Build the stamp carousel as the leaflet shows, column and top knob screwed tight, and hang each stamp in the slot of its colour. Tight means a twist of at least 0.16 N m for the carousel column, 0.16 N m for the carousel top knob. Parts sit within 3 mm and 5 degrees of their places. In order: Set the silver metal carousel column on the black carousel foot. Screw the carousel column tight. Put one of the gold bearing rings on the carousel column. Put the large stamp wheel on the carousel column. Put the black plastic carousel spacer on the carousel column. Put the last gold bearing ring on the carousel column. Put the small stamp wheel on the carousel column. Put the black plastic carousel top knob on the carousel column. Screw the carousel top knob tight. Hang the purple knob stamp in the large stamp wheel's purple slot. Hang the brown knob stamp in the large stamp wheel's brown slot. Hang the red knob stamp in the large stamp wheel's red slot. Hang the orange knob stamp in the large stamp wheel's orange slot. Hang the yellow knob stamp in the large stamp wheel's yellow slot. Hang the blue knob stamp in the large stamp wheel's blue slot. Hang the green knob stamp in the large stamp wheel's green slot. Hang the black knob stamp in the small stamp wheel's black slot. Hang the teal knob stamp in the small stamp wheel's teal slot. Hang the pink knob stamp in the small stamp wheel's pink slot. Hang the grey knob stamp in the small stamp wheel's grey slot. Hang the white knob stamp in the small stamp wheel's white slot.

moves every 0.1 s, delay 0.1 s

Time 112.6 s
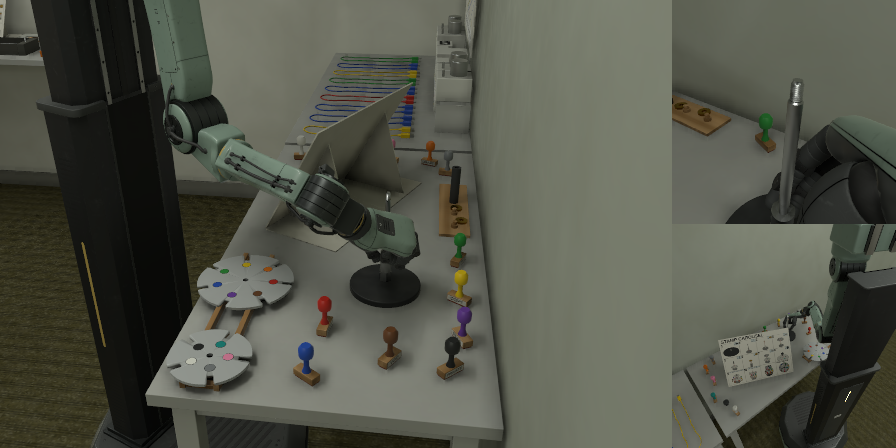C528 R520662522497586551600499506012t519540648i530570650m509574650r487552567e429604547

R498500497
R498500496500503501500t500518494i499493498m499483493
hold
Rt498517494i499494498m499482492
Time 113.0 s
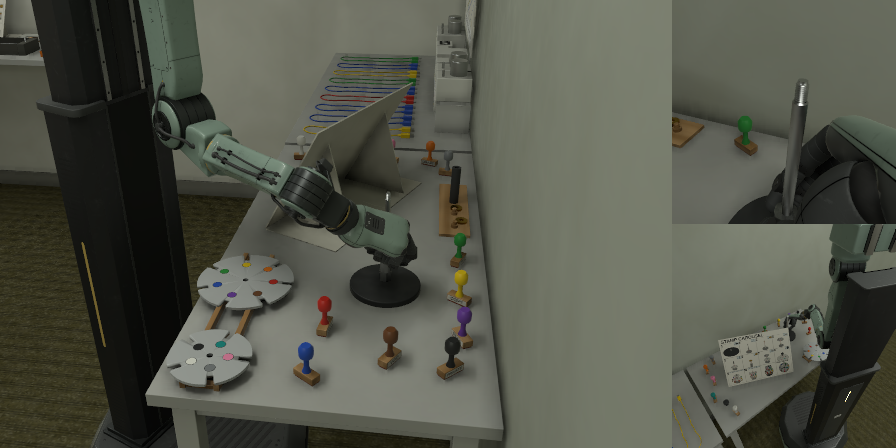C528 R521662522508586550599499485009t525543647i530567649m508575650r487552567e423604552

Rt499509497i499497499m499490496
Rt500501500i500500499m500499500
Rt500499500i500501500m499500500
Rm500500499
